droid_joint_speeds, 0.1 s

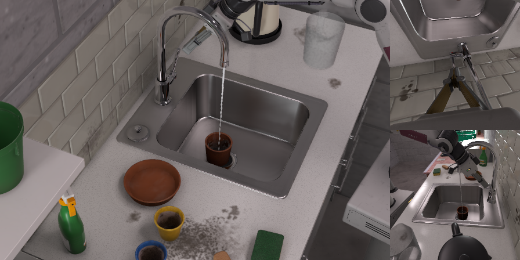R joints -4 30 80 21 38 -27, 726 105 1078, 54 25 -81, -33 94 8, 0. Camera -102 1331 2241, 38 -59 -71, -83 -56 2

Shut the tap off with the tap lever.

[-0.01, 0.09, 0.00, 0.04, -0.09, -0.04, 1.00]
